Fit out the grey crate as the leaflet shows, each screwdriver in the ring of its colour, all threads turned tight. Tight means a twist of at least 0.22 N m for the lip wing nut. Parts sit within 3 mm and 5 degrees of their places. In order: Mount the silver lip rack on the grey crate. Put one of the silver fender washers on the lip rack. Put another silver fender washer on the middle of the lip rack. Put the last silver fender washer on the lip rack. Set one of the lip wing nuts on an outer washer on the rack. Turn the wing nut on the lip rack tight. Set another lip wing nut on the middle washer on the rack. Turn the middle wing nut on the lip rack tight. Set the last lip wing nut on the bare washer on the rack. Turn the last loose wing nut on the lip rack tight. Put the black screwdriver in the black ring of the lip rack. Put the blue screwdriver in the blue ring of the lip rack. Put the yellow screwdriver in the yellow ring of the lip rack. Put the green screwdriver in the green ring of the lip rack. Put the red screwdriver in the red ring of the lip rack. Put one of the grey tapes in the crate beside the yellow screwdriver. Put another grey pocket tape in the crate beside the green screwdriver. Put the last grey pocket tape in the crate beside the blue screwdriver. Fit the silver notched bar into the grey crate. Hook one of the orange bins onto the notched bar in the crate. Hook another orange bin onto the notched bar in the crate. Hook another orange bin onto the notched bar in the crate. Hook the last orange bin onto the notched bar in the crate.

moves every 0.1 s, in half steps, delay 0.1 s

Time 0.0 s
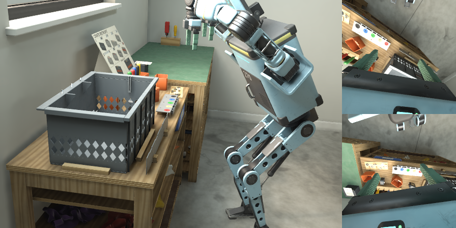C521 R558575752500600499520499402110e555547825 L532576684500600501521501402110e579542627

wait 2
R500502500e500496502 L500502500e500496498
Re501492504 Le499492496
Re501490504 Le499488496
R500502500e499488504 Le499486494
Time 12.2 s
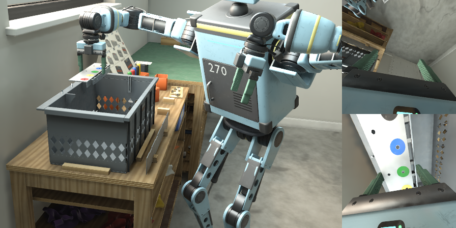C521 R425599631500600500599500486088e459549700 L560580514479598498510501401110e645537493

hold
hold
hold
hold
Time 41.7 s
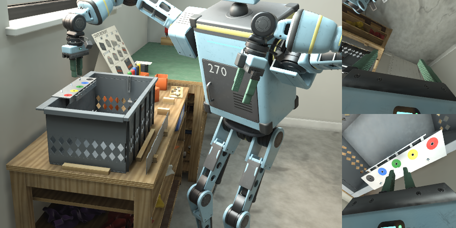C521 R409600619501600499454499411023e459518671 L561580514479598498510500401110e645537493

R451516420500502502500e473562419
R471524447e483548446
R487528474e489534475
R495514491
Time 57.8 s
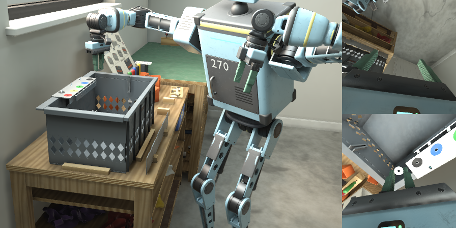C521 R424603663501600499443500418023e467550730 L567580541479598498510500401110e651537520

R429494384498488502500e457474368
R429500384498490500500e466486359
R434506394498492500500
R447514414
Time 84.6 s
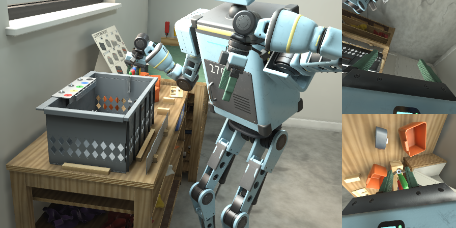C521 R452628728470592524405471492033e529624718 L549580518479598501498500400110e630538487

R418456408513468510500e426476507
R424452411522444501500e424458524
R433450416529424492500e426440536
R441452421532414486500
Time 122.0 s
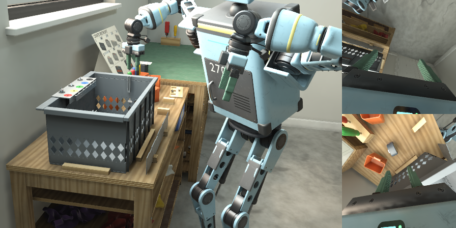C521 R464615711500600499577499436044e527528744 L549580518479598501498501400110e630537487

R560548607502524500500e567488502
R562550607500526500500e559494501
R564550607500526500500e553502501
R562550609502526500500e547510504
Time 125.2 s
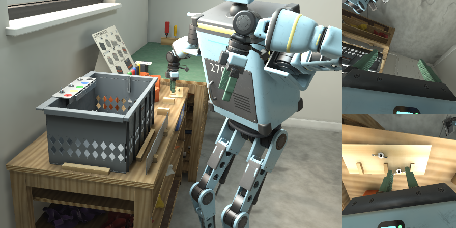C521 R513668802500600500518500402033e549567750 L549580518479598501498500400110e630537487

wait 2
R495472491
R485444476500496500500
R469430448500488500500
R452426422500476502500
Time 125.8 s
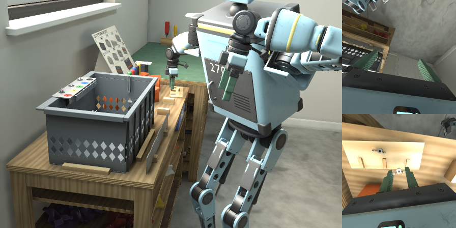C521 R509658796500600500522500403033e551556750 L549580519479598501498500400110e630537487

R439428405498460500500
R437434399498448500500
R434438396498438500500
R434440396498434500500
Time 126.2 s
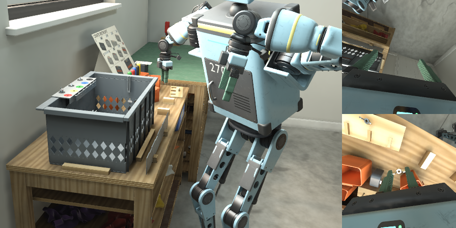C521 R496644774500600501556501417033e550539748 L549580518479598501498500400110e630537487

R434444394498432500500e485464492
R434448394498430500500e479474493
R434450394498430498500e471478496
R434450394500432498500e463484497
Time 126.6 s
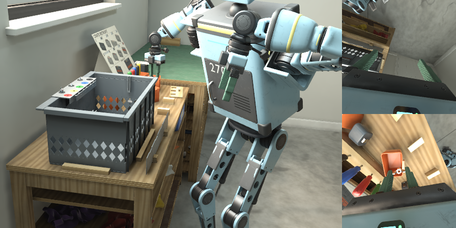C521 R482632751500600500590500456033e545532746 L549580518479598501498500400110e630537487

R432450394500432500500
R432452394498430500500
R434450394498430498500
R434450394498432498500e436514500
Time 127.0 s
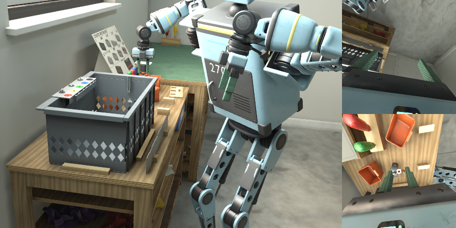C521 R468621728501600500600499507033e534530746 L549580518479598501498500400110e630537487

R434452394500432500500e429524499
R432450392500430500500e419530496
R432452392500432500500e410534489
R432456392498432500500e401544480
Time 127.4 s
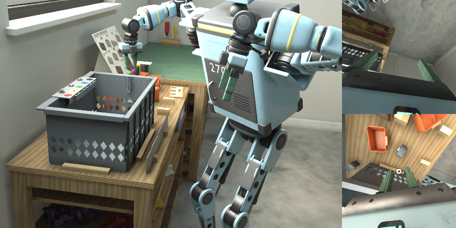C521 R454609704500600501583499555033e517536745 L549580518479598501498500400110e630537487

R431466390500430498500e392556472
R429472388500428498500e384568458
R427482384500426500500e377580439
R426490382500426500500
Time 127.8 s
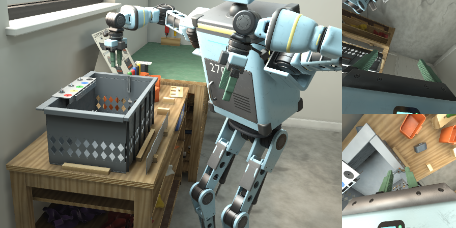C521 R439603680500600501543499590033e492550736 L549580518479598501498500400110e630537487

R429494384500426500500
R429492384500426500500e402574394
R430494382500426500500e412556382
R430494382500426500500e423536375
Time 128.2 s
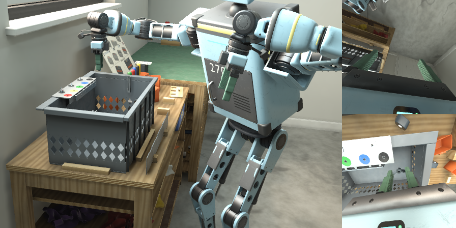C521 R424601655500600501488499599033e470567713 L549580519479598501498500400110e630537487

R431498384500432500500e438506379
R429496386500438502500e448480380
R434502398500454502500e461478386
R447510416498472502500
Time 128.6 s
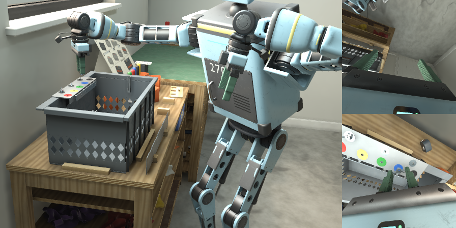C521 R409600631500600502447499585033e459566687 L549580518479598501498500400110e630537487

R465520446498486502500
R481528474
R491522493
hold
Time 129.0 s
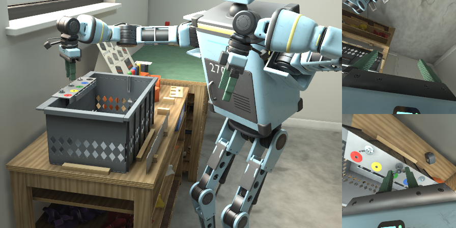C521 R404605623499600501442499581033e457566678 L549580518479598501498500400110e630537487

hold
hold
hold
R502504502496500499500
R504506501
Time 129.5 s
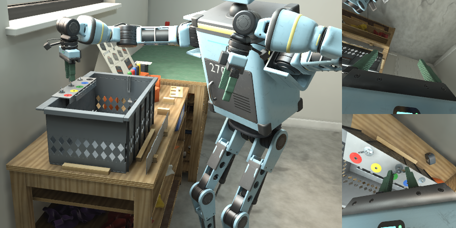C521 R405605623499600500442500581033e457567679 L549580518479598501498500400110e630537487

R502508502
R500510500
R500510500
R500510500
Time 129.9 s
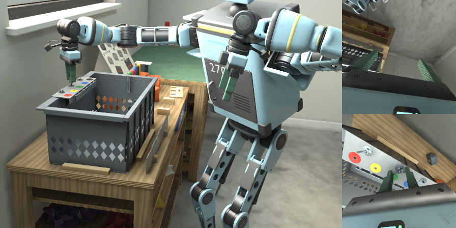C521 R405607624500600499442500581033e457568679 L549580518479598501498500400110e630537487

R500510500
R500500500
hold
hold
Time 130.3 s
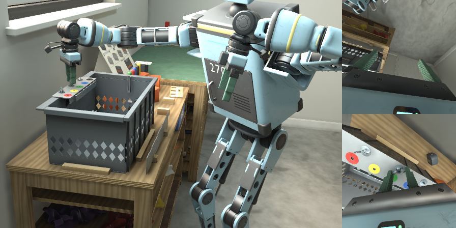C521 R405608624500600500442500581033e457568680 L549580518479598501498500400110e630537487

hold
hold
hold
R500502500500506500500
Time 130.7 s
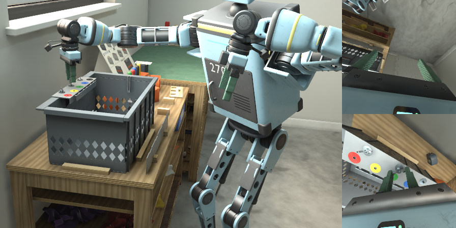C521 R405607624500600499442500581033e457568679 L549580518479598501498500400110e630537487

R500502500498526500500
R500504500498546500500
R500504500500564500500
R500504500500574500500
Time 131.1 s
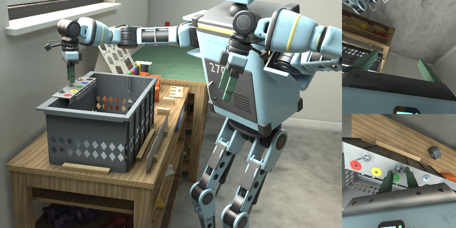C521 R405607624500600499470501595033e457569680 L549580519479598501498500400110e630537487

R500502500500578500500
R500500500500580500500
R500500500500580500500
R500502500500580500500
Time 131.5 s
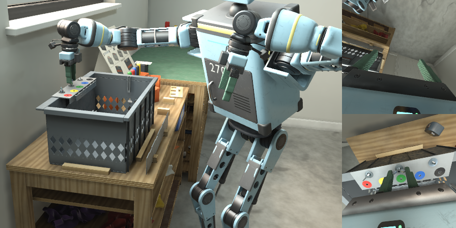C521 R405607624500600499528501596033e458570679 L549580518479598501498500400110e630537487

R500504500500580500500
R500504498500580500500
R500504498500578500500
R500502498500578500500
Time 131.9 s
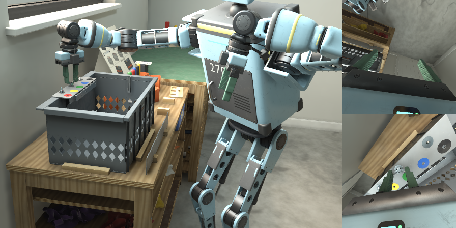C521 R405608624500600499577501564033e458572678 L549580519479598501498500400110e630537487

R500502500500580500500
R500504500500580502500
R500504500500580502500
R500502498500580500500
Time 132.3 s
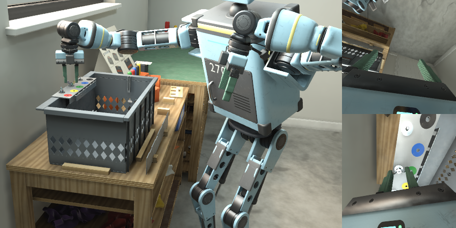C521 R405608624500600499600500510033e458574677 L549580518479598501498500400110e630537487

R500502498500578500500
R500502498500578502500
R500502500500580500500
R500502500500580500500
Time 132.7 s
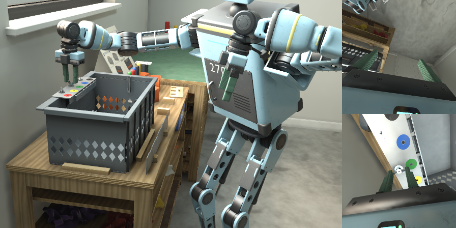C521 R405608624500600499588499453033e458575676 L549580518479598501498500400110e630537487

R500502498500580502500
R502502498500580502500
R502502498500578502500
R502502498500578500500
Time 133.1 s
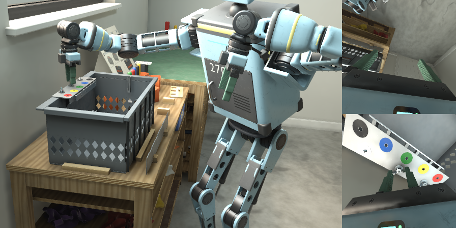C521 R405608624500600498547499412033e458578675 L549580519479598501498500400110e630537487

R502502498500580500500
R502502498500578500500
R502502498500580500500
R502502498500580500500
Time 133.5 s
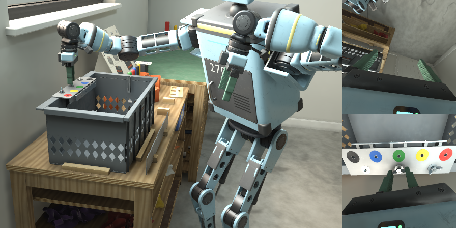C521 R405608624500600498489499401033e459580674 L549580518479598501498500400110e630537487

R502502498500578500500
R502502498500580500500
R501502496500580500500
R501502496500578500500
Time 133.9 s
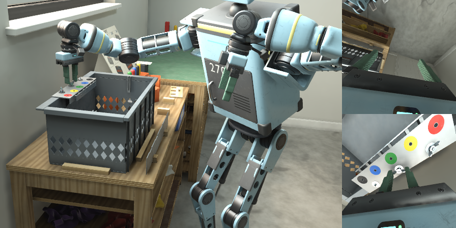C521 R405609624500600499435499424033e459582672 L549580519479598501498500400110e630537487

R501502496500580500500
R501502496500580500500
R501502496500578500500
R501502496500578500500
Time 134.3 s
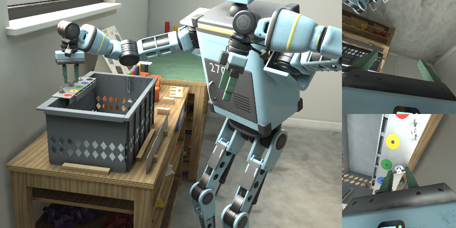C521 R405609624500600499404500473033e460584670 L549580519479598501498500400110e630537487

R501502496500580502500
R499502496500578502500
R499502496498570500500
R499502496498558502500
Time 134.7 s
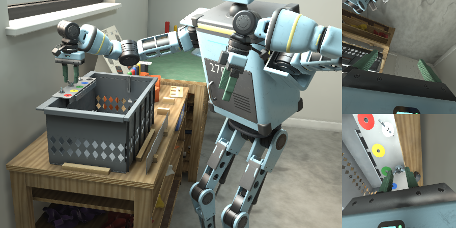C521 R405609624500600499404501529033e460584670 L549580519479598501498500400110e630537487

R499502496500536502500
R499502496500514500500
hold
hold
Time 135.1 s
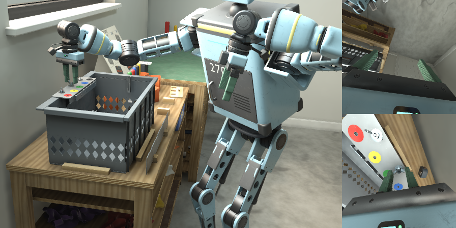C521 R405609624500600499410501544033e460584670 L549580519479598501498500400110e630537487

R500500498500500500500
hold
hold
hold
R500500500500500500500
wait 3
R500502498498482500511
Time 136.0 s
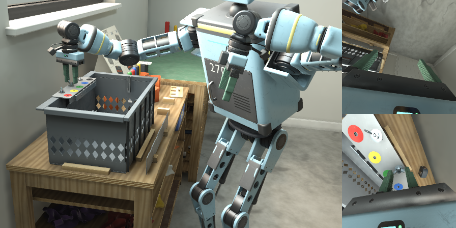C521 R405609624500600499410501545033e460583670 L549580518479598501498500400110e630537487

R499504496498458500500
R499506496500424500500e493472525
R498506498500398500500e487444542
R498506502500384500500e489434544
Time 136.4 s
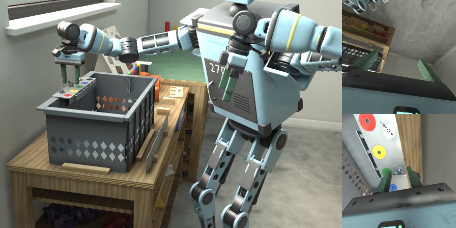C521 R405610623500600499400500494044e458578675 L549580518479598501498500400110e630537487

R501506504500382500500e493456527
R500506502500380498500
R500508500500378498500
R500504498500378500500
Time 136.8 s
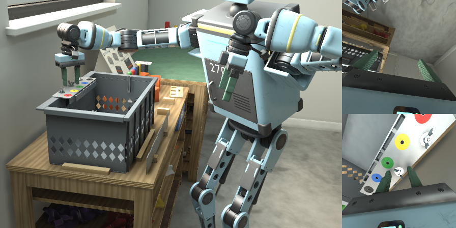C521 R405611623500600499441499419044e458572679 L549580518479598501498500400110e630537487

R500502500500378500500e499488506
R500500500500378498500
R500498500500380498500
R500500500500380500500
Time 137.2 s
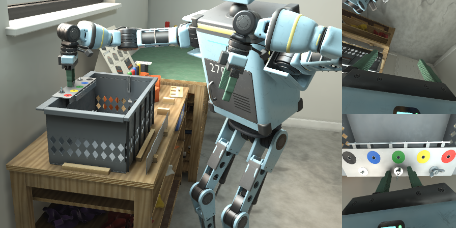C521 R405611623500600499528499404044e458570679 L549580518479598501498500400110e630537487

R500500500500380500500
R500500500500382500500
R500500500500384500500e498490502
R500500500500384500500
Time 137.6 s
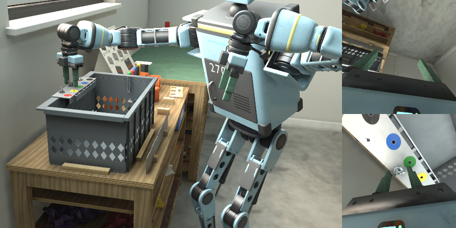C521 R405611623500600499591500460044e457569680 L549580518479598501498500400110e630537487

R500500500500384500500
R500502500500386500500
R500500500500386500500
R500500500500386500500e498490500
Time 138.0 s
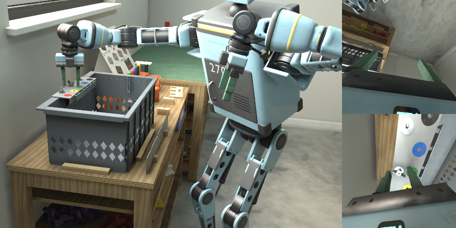C521 R405611623500600498591501542044e457568680 L549580518479598501498500400110e630537487

R500500500500384500500
R500500500500384500500
R500500500500384500500
R500500500500402500500
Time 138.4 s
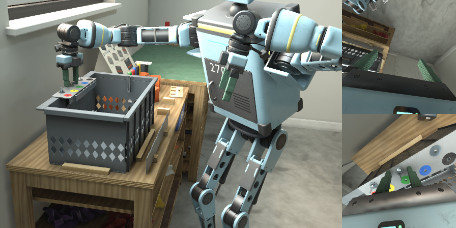C521 R405611623500600498527502596044e457567681 L549580518479598501498500400110e630537487

R500500500500432500500
R500500500500474500463
R500500500500520500500
R500500500500562500500e500496500
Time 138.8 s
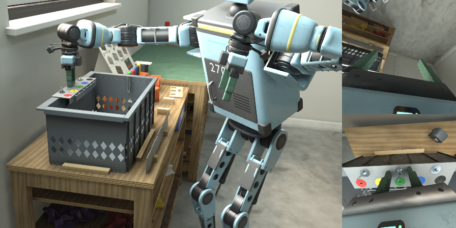C521 R405611623500600498505502600044e457567681 L549580518479598501498500400110e630537487

R500500500500594500500
R500500500500610500500
R500502500502614500500
R500500500500614500500
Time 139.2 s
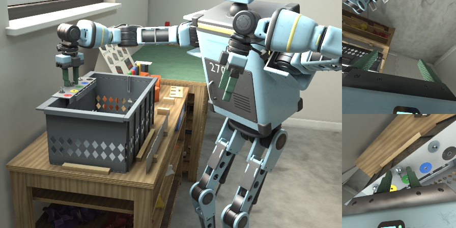C521 R405611623500600499572501569025e457568680 L549580518479598501498500400110e630537487

R500500500500616500500e500500502
R498500500500616502500
R498500500500614500500
R500500500500614500500
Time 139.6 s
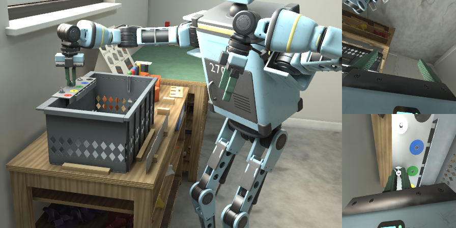C521 R405611623500600498600500491012e457569680 L549580518479598501498500400110e630537487

R500500500500616500500
R502500500500616500500e500502500
R502500500500616500500
R502500500500620500500
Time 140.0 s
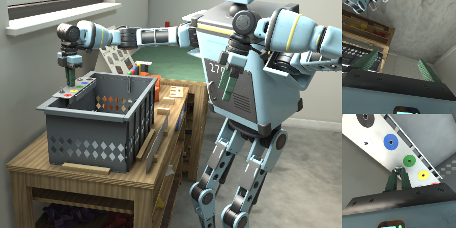C521 R404611623500600499558499419012e457570680 L549580518479598501498500400110e630537487

R504498499500622500500
R504498498500622500500e502504500
R504498498500620500500
R503498496500620500500
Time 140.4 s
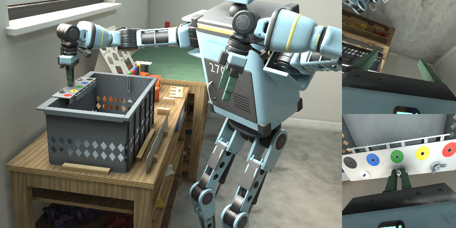C521 R404611624500600499472499404012e458571679 L549580519479598501498500400110e630537487

R503498496500620500500
R503498496500620502500e500504500
R503498494500620502500
R503498494498620502500
